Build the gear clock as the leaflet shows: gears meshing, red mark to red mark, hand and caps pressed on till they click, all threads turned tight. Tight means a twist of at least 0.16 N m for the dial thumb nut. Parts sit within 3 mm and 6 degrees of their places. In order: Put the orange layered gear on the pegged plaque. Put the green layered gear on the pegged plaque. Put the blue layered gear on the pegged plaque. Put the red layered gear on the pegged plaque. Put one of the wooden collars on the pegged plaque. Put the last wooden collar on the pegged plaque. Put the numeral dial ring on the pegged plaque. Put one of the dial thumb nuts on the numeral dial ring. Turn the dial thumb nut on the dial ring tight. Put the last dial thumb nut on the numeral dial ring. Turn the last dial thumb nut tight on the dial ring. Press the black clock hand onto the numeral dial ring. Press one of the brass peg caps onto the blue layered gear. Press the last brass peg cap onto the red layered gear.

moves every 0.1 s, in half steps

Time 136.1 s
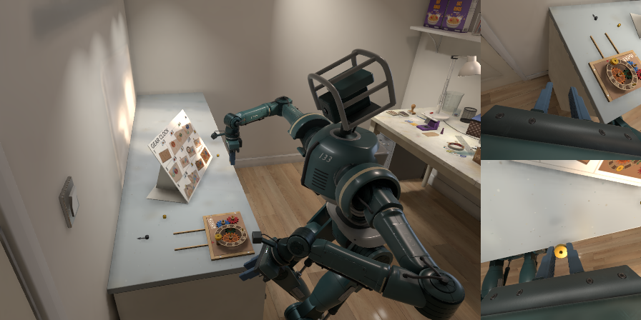C529 R492691586500600501475499597022e552634631 L504682414436574520530500595032e606643368

R513496393499462498500
R511498394498462501500e428530471
R510498392498464501500
R510496392500464500500
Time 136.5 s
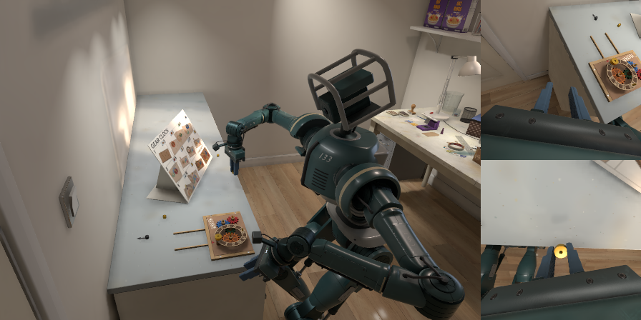C529 R495690562500600500448499586022e536641625 L504682414436574520530501595032e606643368

R510498392499464498500
R510498392499464498500
R511498394500464500500
R511498394500464500500
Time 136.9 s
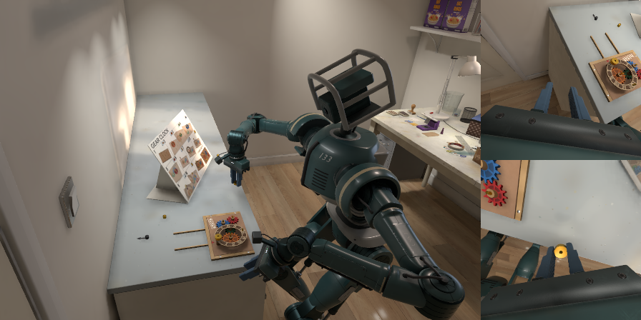C529 R498690539500600501427500568022e517649609 L504682414436574520530501595032e606643368

R510498392498464501500e429502409
R510498392498464501500e435484408
R509496393500464500500e442484404
R510496395499462498500e452482401
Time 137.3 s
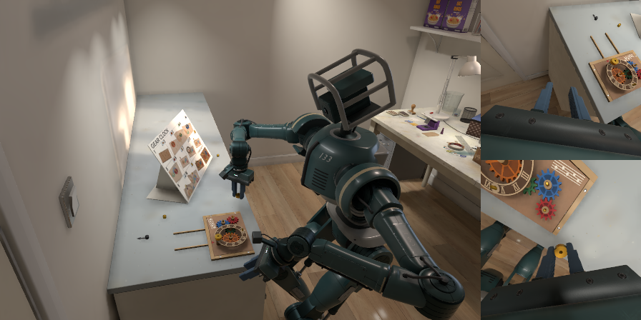C529 R500689514500600501411500545022e502648588 L504682414436574520530501595032e606643368

R511498394497462499500e461480398
R510498392498464501500
R509498393498464501500
R509500402498468501500
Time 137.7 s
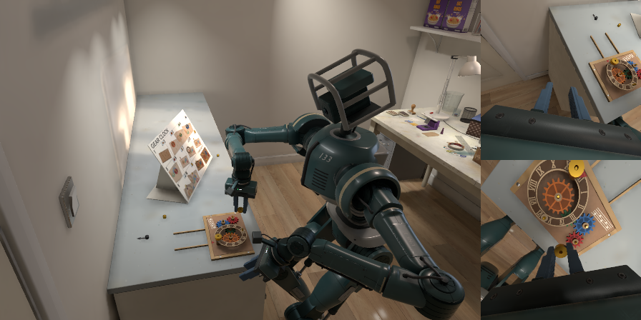C529 R503689491500600501401500517022e495645564 L504682414436574520530500595032e606643368

R508508421498474501500
R506518447500482500500
R501526477500492500500
R499524494498498501500
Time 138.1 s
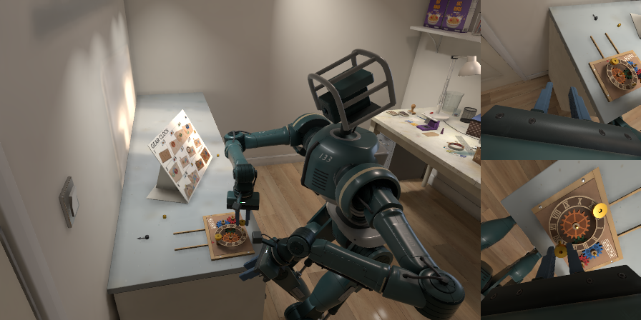C529 R504692478500600501400500503022e495646552 L504682413436574520530500595032e606643368

R500512500
hold
hold
R500502500
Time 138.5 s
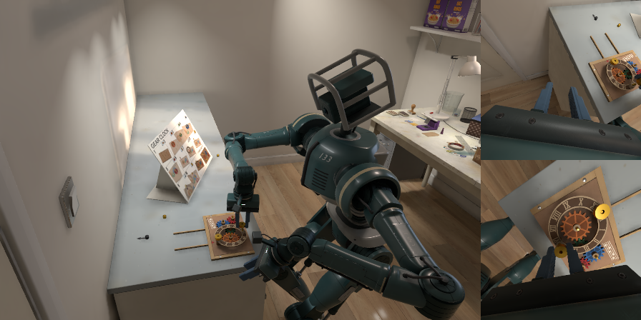C529 R504694478500600500400500503022e495647552 L504682414436574520530500595032e606643368

R503506501
R504508500499500498500
R503510501
R500512500
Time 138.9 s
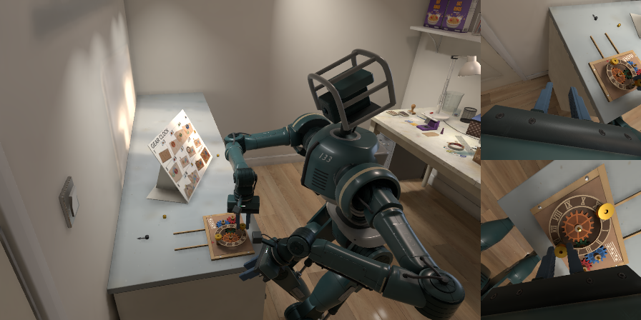C529 R505696478500600500400500503022e496648553 L504682414436574520530500595032e606643368

R500512500
R502510499
R500508500
R500504500
R500500500
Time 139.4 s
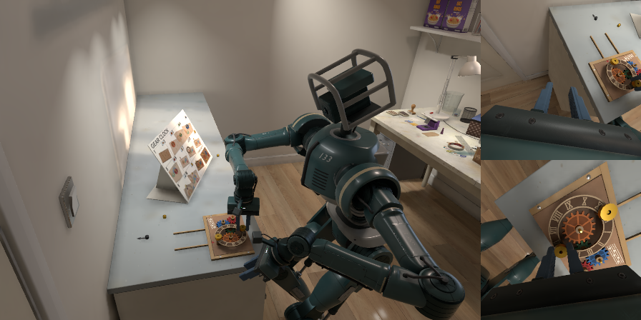C529 R505697478500600500400500503022e496649553 L504682414436574520530500595032e606643368

hold
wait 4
R500500500501530502507
R500500500501562502500
R500500500500582500500
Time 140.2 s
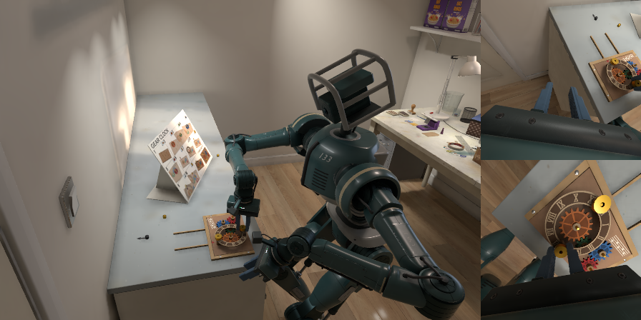C529 R505697478500600500403500526023e496650553 L504682414436574520530500595032e606643368

R502500499500594500500
R502500499501598502500
R502500499501598502500
R502500499499600503500
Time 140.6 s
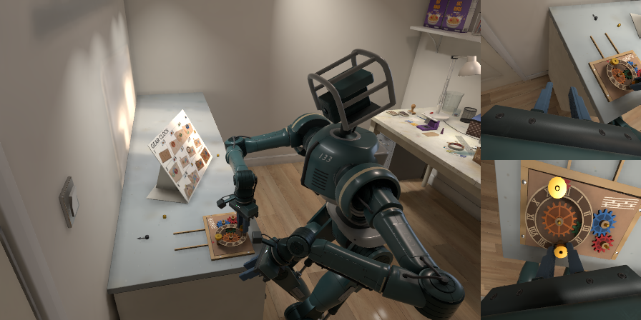C529 R505697478500600500446500584023e496652552 L504682414436574520530500595032e606643368

R502500499499600503500
R502500499500600500500e498492501
R501500497500600500500
R501500497500600500500
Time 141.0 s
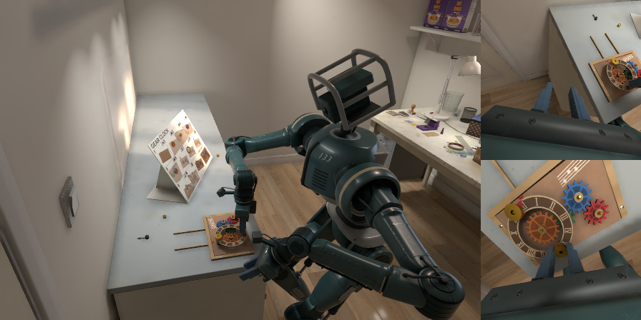C529 R505697478500600500520500598023e497653552 L504682414436574520530501595032e606643368

R501500497500600500500
R501500497498600501500
R500500496499598503500
R500500496500582500500
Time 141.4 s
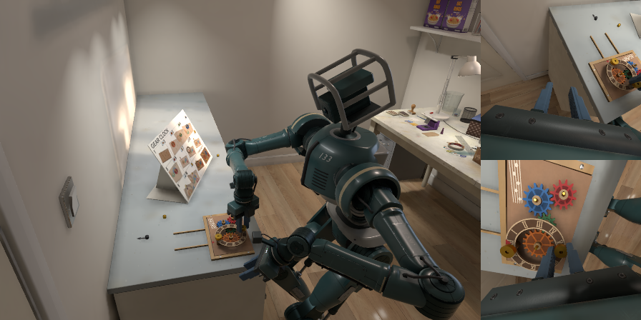C529 R505697478501600500582499557023e497656552 L504682414436574520530500595032e606643368

R500500496498560501500
R502500495498532501500
hold
hold
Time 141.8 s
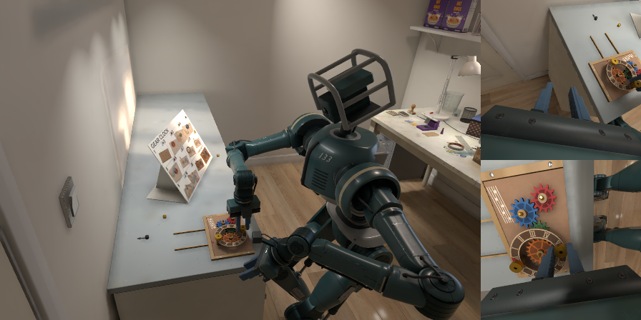C529 R505697478501600500595499531023e498657552 L504682414436574520530500595032e606643368

R500500500500500500500
hold
hold
hold
R501500497499466498510
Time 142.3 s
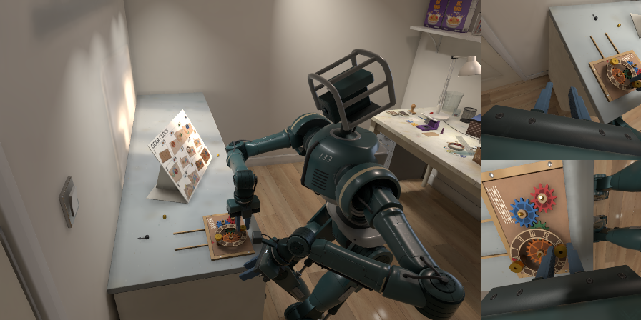C529 R505697478501600500595499531023e498657552 L504682414436574520530500595032e606643368

R500500496499432498509
R499500498500412500500
R500500500499398498500
R501500502499392498500
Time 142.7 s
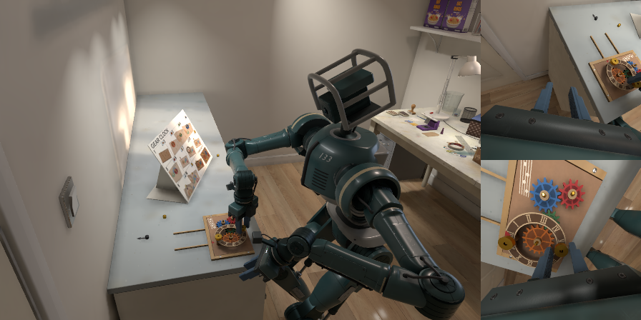C529 R505698478501600500557499582032e497654552 L504682414436574520530500595032e606643368

R500500500500392500500
R500500500500392500500
R500500500499392498500
R498500501499392498500
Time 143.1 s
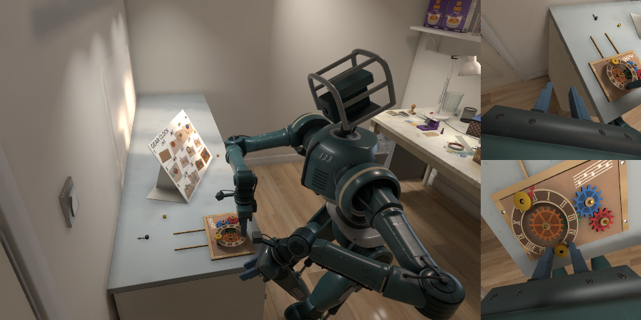C529 R505697478500600500478500598032e496651552 L504682414436574520530500595032e606643368

R500500500500392500500
R500500500500392500500
R500498500499392498500
R498500501499392498500
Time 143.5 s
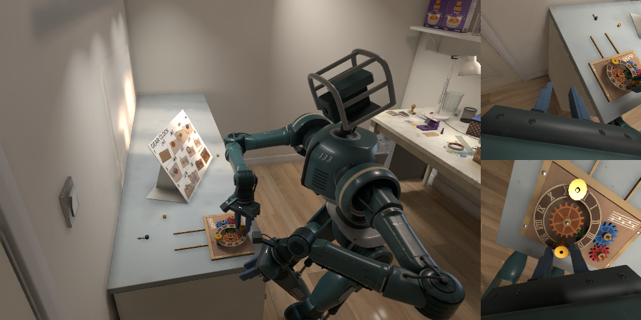C529 R505697478500600500413500550032e496648553 L504682414436574520530500595032e606643368

R500500500500392500500
R500500500500392500500
R500500500502392499500
R500500500502392499500
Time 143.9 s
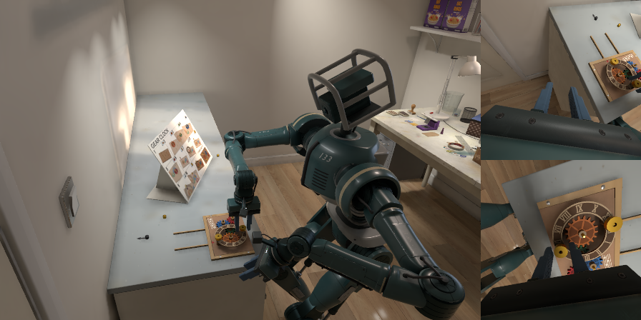C529 R505698478500600500405500469032e495645553 L504682414436574520530500595032e606643368

R500498500499390498500
R500500500499390498500
R500500500499392498500
R500500500499392498500
